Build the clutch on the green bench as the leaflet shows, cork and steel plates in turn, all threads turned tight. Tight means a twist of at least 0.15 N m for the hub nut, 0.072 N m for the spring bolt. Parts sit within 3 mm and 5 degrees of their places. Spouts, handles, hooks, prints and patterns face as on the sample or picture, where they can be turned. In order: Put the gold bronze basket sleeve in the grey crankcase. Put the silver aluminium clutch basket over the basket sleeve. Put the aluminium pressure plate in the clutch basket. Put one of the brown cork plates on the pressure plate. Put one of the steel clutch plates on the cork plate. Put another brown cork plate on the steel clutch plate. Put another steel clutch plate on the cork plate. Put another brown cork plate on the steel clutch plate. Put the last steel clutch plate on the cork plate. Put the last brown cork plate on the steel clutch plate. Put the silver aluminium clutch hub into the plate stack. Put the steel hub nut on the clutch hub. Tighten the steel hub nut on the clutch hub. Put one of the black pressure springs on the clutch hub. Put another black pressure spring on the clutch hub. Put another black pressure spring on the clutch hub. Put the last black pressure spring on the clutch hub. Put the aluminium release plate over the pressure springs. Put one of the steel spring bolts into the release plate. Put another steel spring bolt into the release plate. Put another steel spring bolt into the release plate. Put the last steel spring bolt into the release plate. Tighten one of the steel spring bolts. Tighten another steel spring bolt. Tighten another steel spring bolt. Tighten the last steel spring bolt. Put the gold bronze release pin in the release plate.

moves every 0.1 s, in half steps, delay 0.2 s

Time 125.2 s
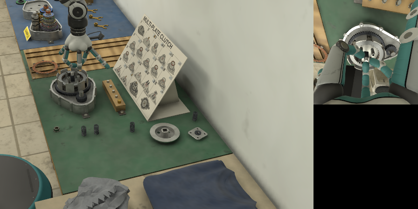C536 R431732629498600497459497409018t500483633i613463629m510514633r490514633l388464629e369590622

B499491500
B499492500
B499493500
B499494500
B499496500
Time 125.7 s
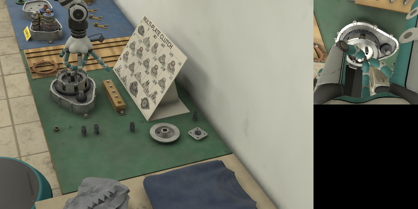C536 R432732624498600497459497409018t500483633i613463629m510514633r490514633l388464629e370590617

hold
B500499500
B499495500
B498487501
B497478501
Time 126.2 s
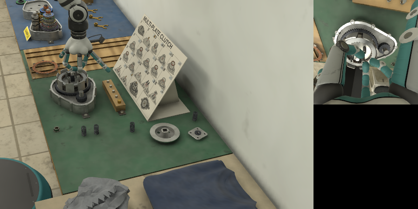C536 R432732623498600497459497409018t500483633i613463629m510514633r490514633l388464629e371590615

B496470500
B494463500
B493456500
B493450501
B492445501
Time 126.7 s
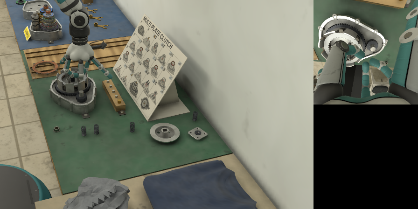C536 R435732611498600497459497409018t500483633i613463629m510514633r490514633l388464629e373590603

B491441500
B490437500
B490434501
B490433501
B490434500
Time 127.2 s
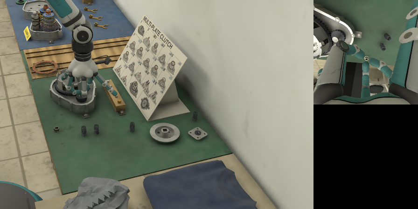C536 R443732578498600497459497409018t500483633i613463629m510514633r490514633l388464629e380590573

B491435500
B491437501
B491440501
B491444500
B492449500
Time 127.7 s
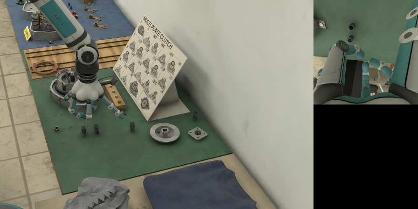C536 R451732544498600497459497409018t500483633i613463629m510514633r490514633l388464629e389590539

B493456501
B495463501
B496470500
B497478500
B498486500
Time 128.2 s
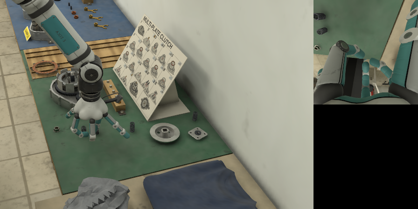C536 R457732519498600497459497409018t500483633i613463629m510514633r490514633l388464629e395590513

hold
hold
hold
R489494517500492500500t500497500m502503500r498503500 B500499500
R482492535500482500500t500493500m504505500r496506500
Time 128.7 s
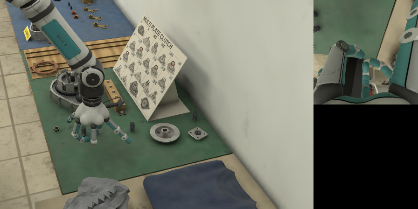C536 R458732515498600497459497409018t500483633i613463629m510514633r490514633l388464629e397590507

R475490551501474501500t500492499m505506500r495507500
R469492562501468501500
R460494579501456501500
R456494592503446500500
R455494596503440500500
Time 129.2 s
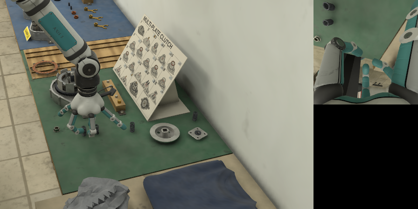C536 R452731527498600497480496402034t500475632i613463629m515520633r486520632l388464629e393588510

R452496596503436503500
R453498595503432503500
R456498592504430501500
R458498590504430501500
R458498588503432503500
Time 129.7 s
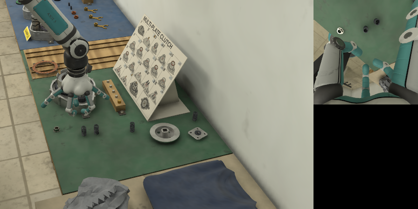C536 R440730553499600497538498408035t500474632i613463629m515520633r485521633l388464629e387588520

R460498585503432503500
R460496582503432503500
R462496581503432500500
R460498579503432500500
R460498579503430503500
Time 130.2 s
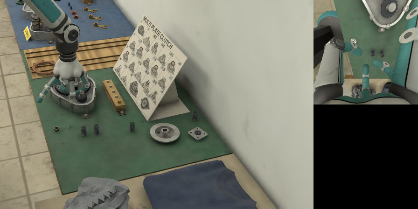C536 R430730575499600497583500444035t500474632i613463629m515520633r485521633l388464629e384589529

R463496579503430503500
R463496579501432501500
R462498578503432500500
R462496578503432500500
R463496579501432501500
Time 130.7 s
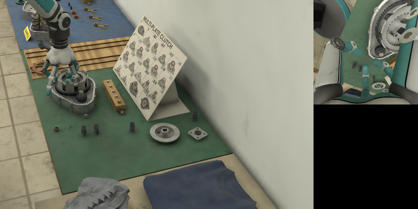C536 R419729599499600498599501512035t500474632i613463629m515520633r485521633l388464629e381593539

R462496581501430501500
R460498582501430501500
R459498583501432501500
R458498585503432500500
R458500585503432500500
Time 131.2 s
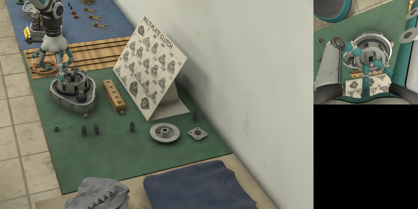C536 R408729621500600498572502569035t500474632i613463629m515520633r485521633l388464629e378599551

R460506585501430501500
R462524581501432501500
R463544576501434501500
R465562569503436500500
R469572562503440500500
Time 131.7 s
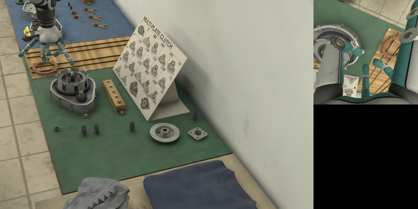C536 R398733645500600499516501599035t500474632i613463629m515520633r485521633l388464629e375609564

R475570551503450500500
R479562544503460500500
R483548534503472500500
R486536525501480499500
R490520513500488500500
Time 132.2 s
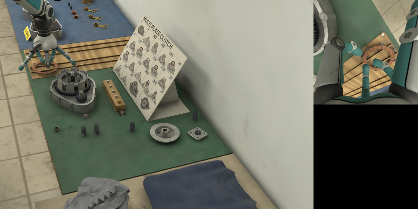C536 R390751660500600499469501595035t500474632i613463629m515520633r485521633l388464629e373628577

hold
hold
hold
hold
hold
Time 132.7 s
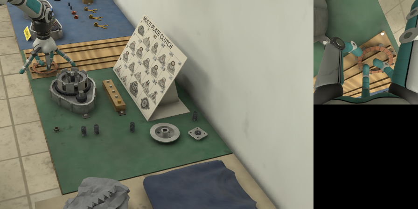C536 R389755663500600499462501593035t500474632i613463629m515520633r485521633l388464629e372634581

R499496499
hold
hold
R500496497
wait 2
R499512496503502500500
R497524494
R499530493
R499528496
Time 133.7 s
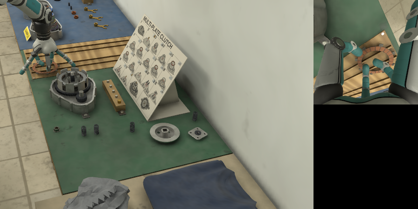C536 R389757663500600500463500593035t500474632i613463629m515520633r485521633l388464629e372634581

R500524497
R499514499
R499506499
hold
hold
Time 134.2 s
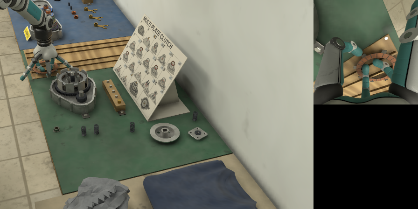C536 R389763662500600500463500593035t500474632i613463629m515520633r485521633l388464629e372638582

hold
R499498496
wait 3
Rt500503501m498497500r502497500
Rt500505501m497496500r503496500
Rt500505500m497496500r503496500
Rt500505500m497496500r503496500
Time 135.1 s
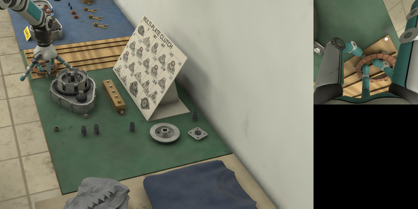C536 R389763662500600500463500593032t500476633i613463629m514519633r486520633l388464629e372639582

Rt500505500m497496500r503496500
Rt500499500m499500500r503496500
Rr503495500
Rt500503498i499501501m499498498r501498498
Rt500506497i496502504m498496497r501498497l502501502
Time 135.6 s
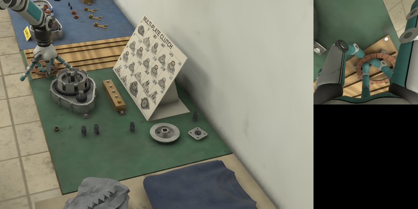C536 R389763662500600500463500593022t500480633i613463629m511516633r490515633l388464629e372639582

Ri494502506m498496498l504501504
Ri494502505l505502505
Ri494502505l506502505
Ri494502505l506502505
Ri494502505l506502505
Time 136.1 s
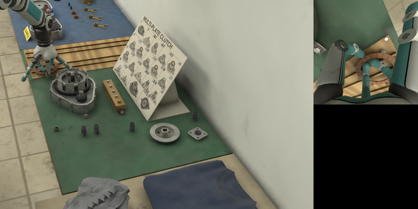C536 R389763662500600500463500593021t500481633i607465635m510516632r491515632l391465633e372639582

Rr500497498l506502504
R499492496i499500501l506502504
R499484496l506502504
R500476494500502500500l507502504
R503472492500504500500
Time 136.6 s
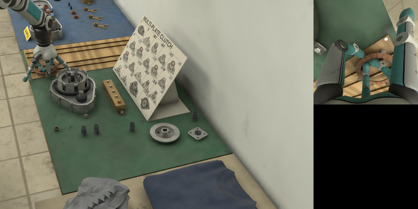C536 R389763662500600500463500593021t500481633i601467639m510516632r491515632l400468639e372638582

R507462484501508499500
R514450475500512500500
R520434463500518500500r499497499
R525418452500526500500
R531410443500534500500
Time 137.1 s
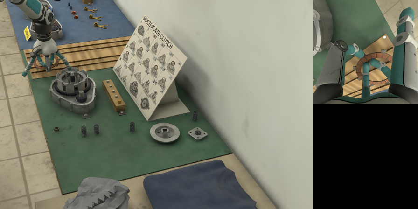C536 R391753658500600500470500596021t500481633i601467639m510516632r491515632l406470643e373630579

R535414436500538500500
R541430428500542500500
R547452417500542500500
R552474408499542501500
R554492404499540501500
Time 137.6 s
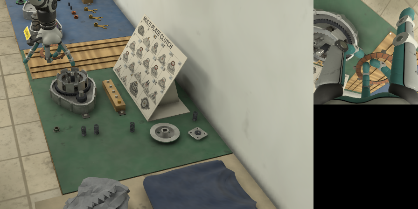C536 R401733642500600501504499600021t500481633i601467639m510516633r491515632l406470643e375610564

R552504408499534499500
R547512414499528499500
R538512428500522500500
R528510446500514500500
R518506467499508499500
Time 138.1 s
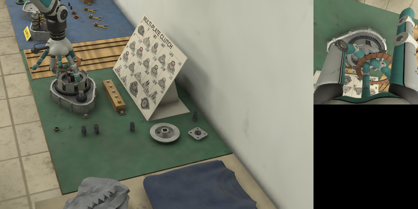C536 R415733618500600501535499594021t500481633i601467639m509516633r491515632l406470643e380600552

R507504484
hold
hold
hold
R501508501500498500500
R503520503
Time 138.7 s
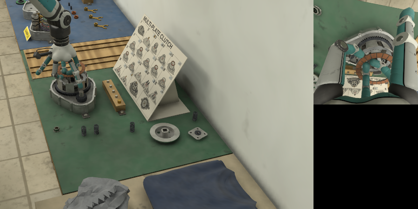C536 R418734613501600500540499592021t500481633i601467639m509516633r491515632l406470643e383599549

R503524500500498500500
R501520499
R500518497
R499516499
R499514499
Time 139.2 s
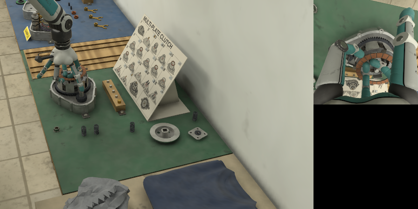C536 R419739613501600500539500592021t500481633i601467639m509516633r491515632l406470643e384602552

R499514496
R499508496
hold
hold
Rt500504498m500497498r499498500
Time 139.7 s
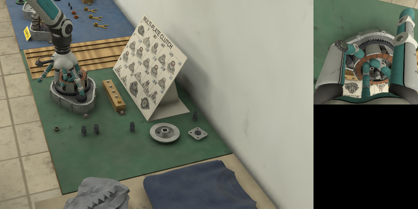C536 R419744613501600500539500592021t500481633i601467639m509516633r491515632l406470643e385604554

Rt500501499i501500500m500499499r500499500
Rt500499500m500501500r500501500
Rm501501500r499501500
Rt500498500
Rt500498500i499500501m501501500r499501499
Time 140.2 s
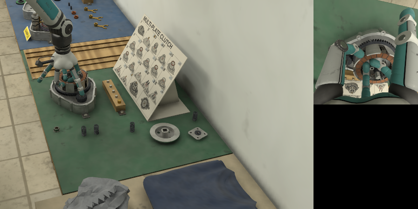C536 R419744613501600500539500592021t500480633i601467639m509516632r491515633l406470643e385604554

Rt500497500i500500501m502502500r498502499
Rt500498500i499500501
Rt500499500r498502500
Ri505498496l492497495
Rm501500500l487496491
